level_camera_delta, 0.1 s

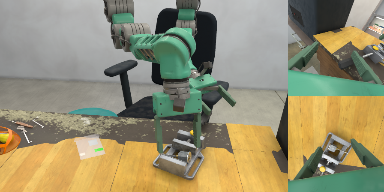R 87 421 552, 7 97 -25, -98 1 -22, 88. L 257 442 796, 48 31 -82, -86 1 -51, 104. Base. Camera 496, 0 45 89, 100 0 0

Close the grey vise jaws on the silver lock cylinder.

R492500493497545502500 L500500500 B500500500
